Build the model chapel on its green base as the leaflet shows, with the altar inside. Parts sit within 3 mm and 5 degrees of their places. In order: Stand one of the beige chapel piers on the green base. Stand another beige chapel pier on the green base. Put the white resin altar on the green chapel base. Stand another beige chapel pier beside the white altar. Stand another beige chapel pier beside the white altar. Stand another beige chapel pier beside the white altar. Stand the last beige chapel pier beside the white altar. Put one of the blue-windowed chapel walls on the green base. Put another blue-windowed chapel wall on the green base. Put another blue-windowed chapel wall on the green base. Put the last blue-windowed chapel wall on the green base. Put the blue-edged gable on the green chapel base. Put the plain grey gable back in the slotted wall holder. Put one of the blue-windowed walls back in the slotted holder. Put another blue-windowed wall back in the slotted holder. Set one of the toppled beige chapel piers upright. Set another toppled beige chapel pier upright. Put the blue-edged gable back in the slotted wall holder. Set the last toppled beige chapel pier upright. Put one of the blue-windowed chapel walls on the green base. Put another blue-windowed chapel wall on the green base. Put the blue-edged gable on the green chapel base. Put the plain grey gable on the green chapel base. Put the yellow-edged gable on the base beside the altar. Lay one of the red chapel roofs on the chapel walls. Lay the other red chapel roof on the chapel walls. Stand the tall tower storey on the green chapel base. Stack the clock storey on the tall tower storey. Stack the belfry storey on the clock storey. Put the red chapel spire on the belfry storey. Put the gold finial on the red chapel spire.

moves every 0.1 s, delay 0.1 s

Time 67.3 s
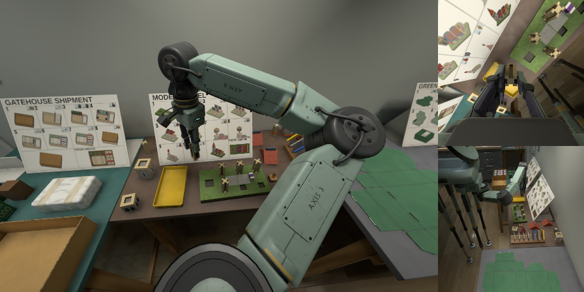C543 R482583337500600501563501422021e559546303 E495543

R554508481499520500500
R554507480500520500500
R552507481499520500500e528501443
R552508481499520499500e523494437
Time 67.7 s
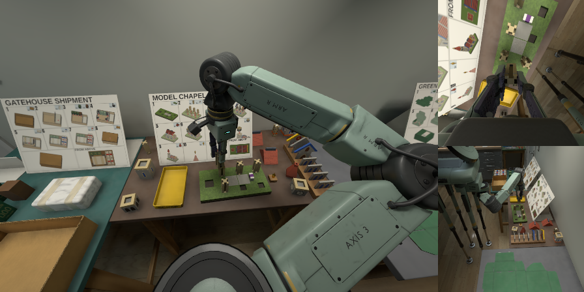C543 R504586329499600501538501408021e575551283 E495543

R546514483499518499500e517499445
R539521486500516499500e515511456
R524527492500510500500
R510528497
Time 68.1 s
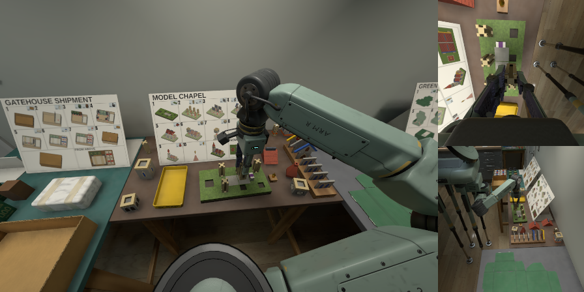C543 R522593322500600500514500401021e583551260 E495543

R502523499
R500517500
R500511500
R500507500
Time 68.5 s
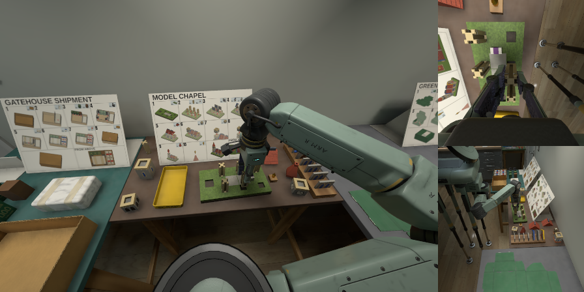C543 R523602322500600500513500401021e585557258 E495543

R500505500
R500503500
hold
R500501500
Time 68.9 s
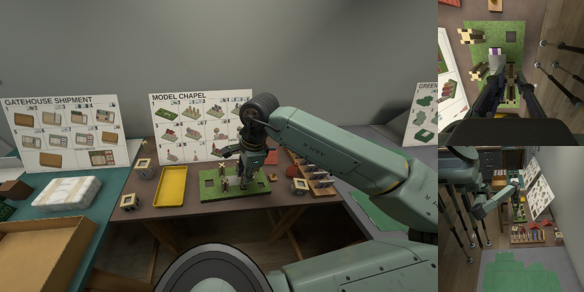C543 R523604322500600500513500401021e585558258 E495543

hold
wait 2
R500501500
R499503500501500499500
R499505500
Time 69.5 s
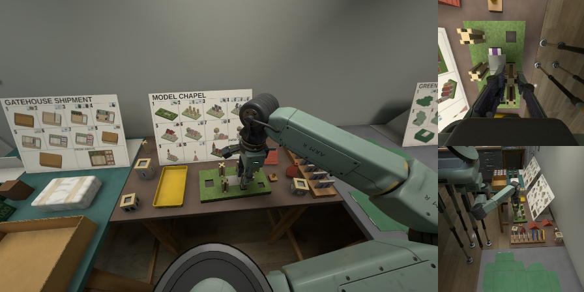C543 R523604322500600500513500401021e585558258 E495543

R500505500
R500505500
R500505500
R500505500
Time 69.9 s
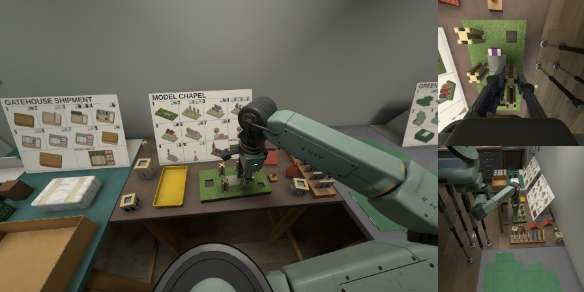C543 R523606322501600501513501401021e585559258 E495543

R500505500
R500504500
hold
R500500500
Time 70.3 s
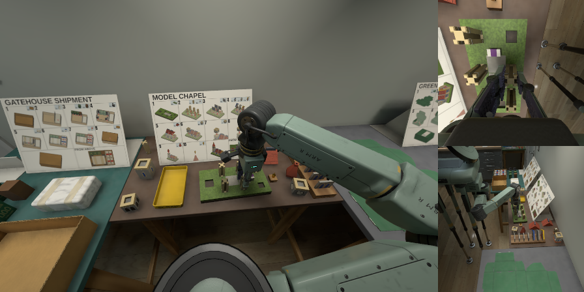C543 R523608322501600501513501401021e586560258 E495543

hold
R500500500500501500510
hold
hold
hold
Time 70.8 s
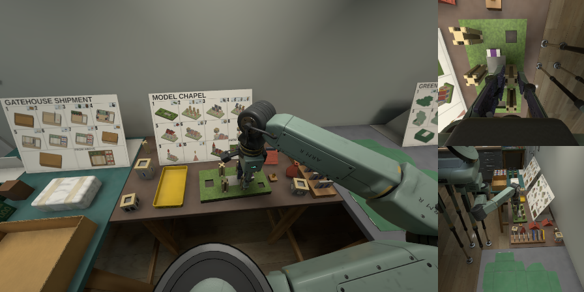C543 R523608322501600501512501401029e586560258 E495543

R500499500
R500495500
R500488500
R500477500
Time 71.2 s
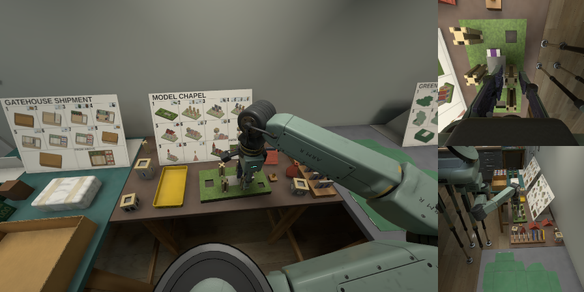C543 R523607322501600501512501401031e586559258 E495543

R497470501500499500508
R483472505500498500500
R467479511500496500500
R454490516500494500500
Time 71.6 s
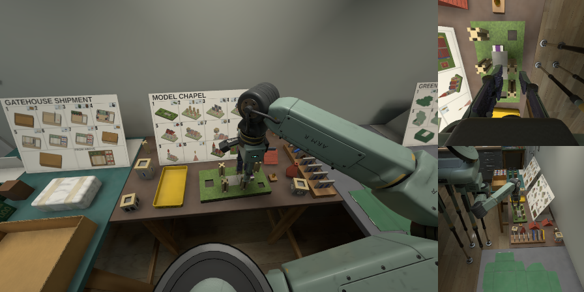C543 R520597322501600502514501401035e584554260 E495543

R449498517500493500500
R447502517500494501500e474483548
R447502516500494501500
R446501517500493501500
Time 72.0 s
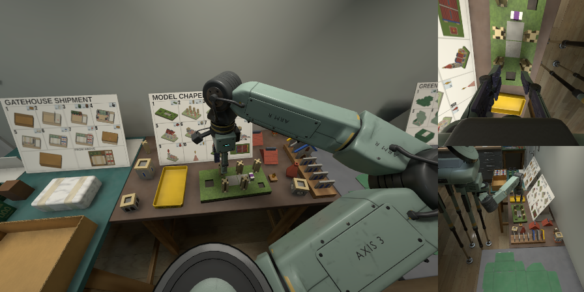C543 R501594329501600501522501402039e575546279 E495543

R446502517500493500500e466505554
R446502517500494501500e464509552
R445502516500494501500e460504546
R447502515501494500500
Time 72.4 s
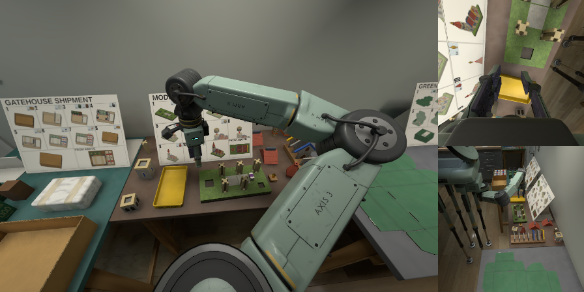C543 R478595336500600500531500405039e560546301 E495543

R446502514501493500500
R447502514501493501500
R446501515500493501500
R447501514500494501500
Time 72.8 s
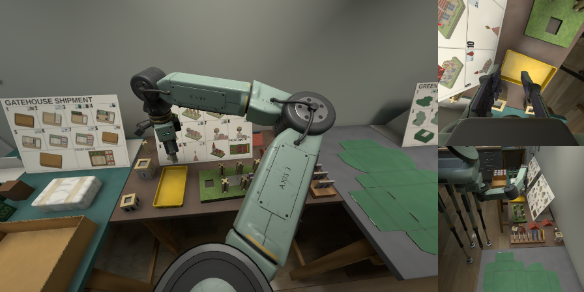C543 R456596342501600500540500408039e541544316 E495543

R447502514501494501500
R447502517501494501500
R449502522501493501500
R456502532501493501500
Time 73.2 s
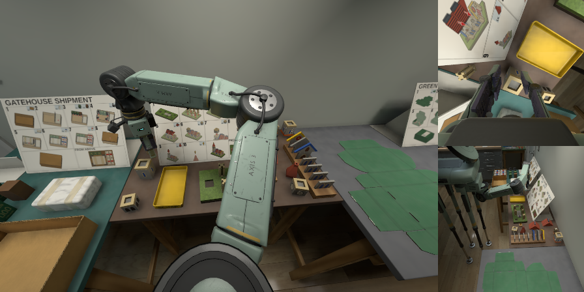C543 R434596348500600500548500412039e521545325 E495543

R466502540501493500500
R476502545500494500500
R483503544501495501500
R491506533501496501500
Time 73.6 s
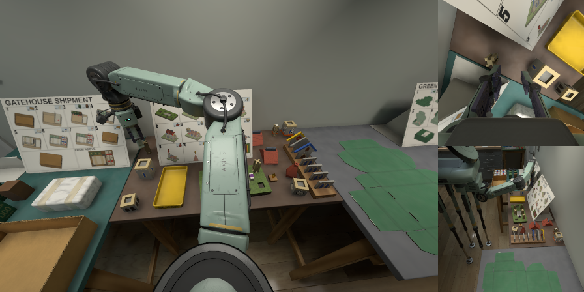C543 R418597363501600499556499417039e501549330 E495543

R496508522
R499509512
R500508506
R500506502501499500500
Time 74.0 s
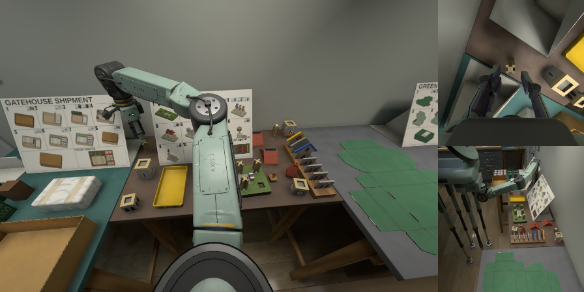C543 R416600373500600499559499420039e494552331 E495543

hold
R500502500
hold
R501501500
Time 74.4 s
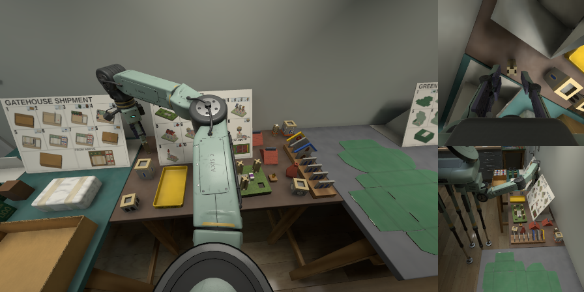C543 R415602374500600500560500420039e494553331 E495543

hold
hold
hold
R500504500
R501508500
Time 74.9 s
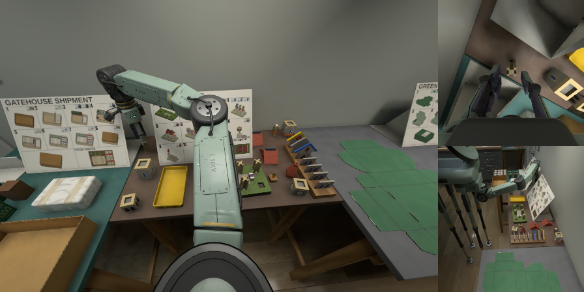C543 R416602374500600500560500420039e495553331 E495543

R501515500
R501519500
R500519500
R500515500
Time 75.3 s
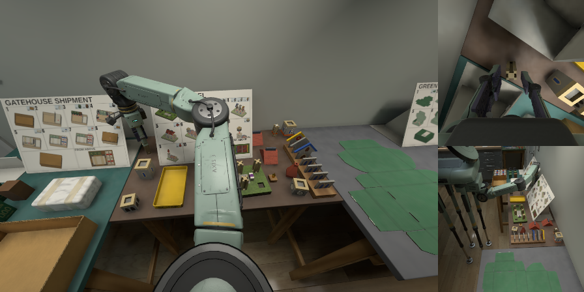C543 R416607373500600500560500420039e496555332 E495543

R500508500
hold
R500501500
R500501500500500500461
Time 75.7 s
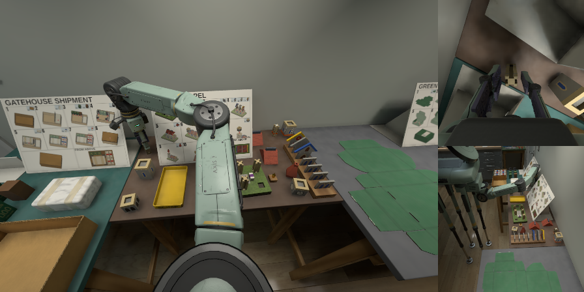C543 R416611374500600500560500420039e496557332 E495543

hold
hold
hold
hold
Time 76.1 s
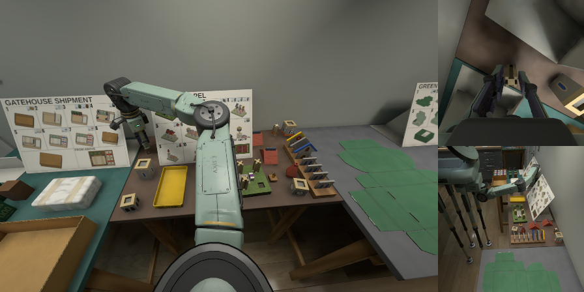C543 R416612374500600500560500420025e496557332 E495543

hold
hold
hold
R500494500
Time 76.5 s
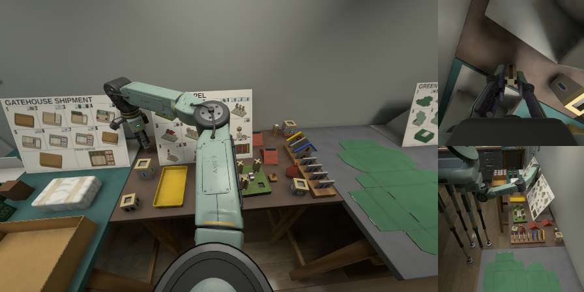C543 R416612374500600500560500420021e496557332 E495543

R500485499
R500472496
R502462491500501500500
R505458478500502500500
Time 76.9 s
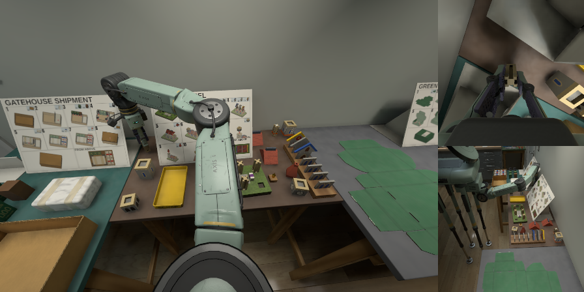C543 R416606373500600500560500420021e496555331 E495543

R510462465500504500500
R519471456500505500500
R528481456499506500500
R539490463498507500500
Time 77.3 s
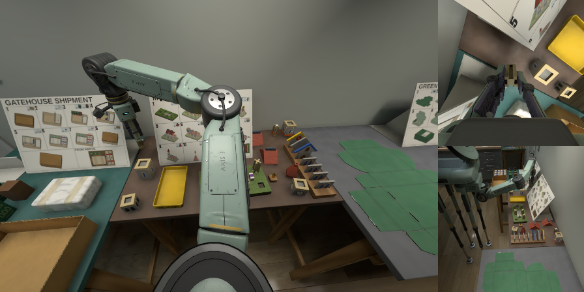C543 R420591360500600501556501417021e504545328 E495543

R548496471498507499500
R554500480498506499500
R558500486499506499500
R558499489499506500500
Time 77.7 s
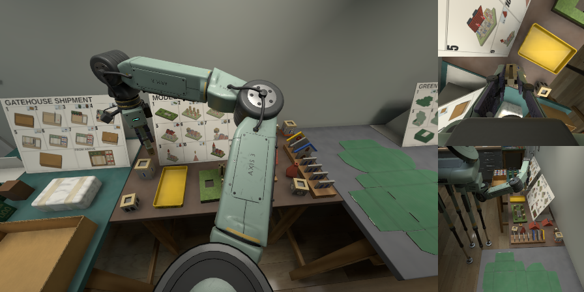C543 R439588347500600501548501412021e525542322 E495543

R558499490499506500500
R558500490499506499500
R558500489499506499500
R558500488499506499500
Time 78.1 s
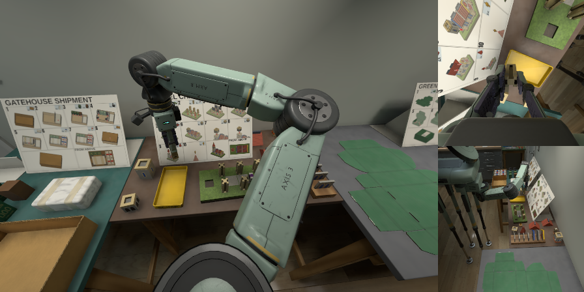C543 R463587343500600501541501409021e546543312 E495543

R560499488499507500500e545506460
R558500488499506500500
R557500488499506499500
R558500487499506499500
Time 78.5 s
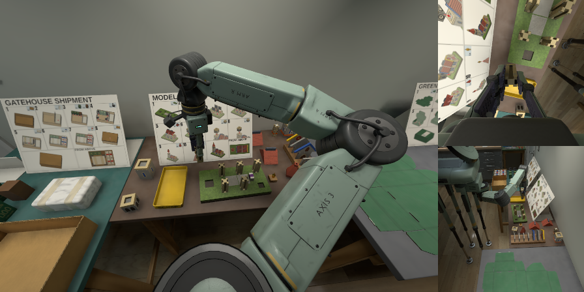C543 R486587338499600501532501405021e565546296 E495543

R559500486500506499500
R559500486500506500500e528507447
R557500486499506500500e521498444
R557499486499506500500e517499445
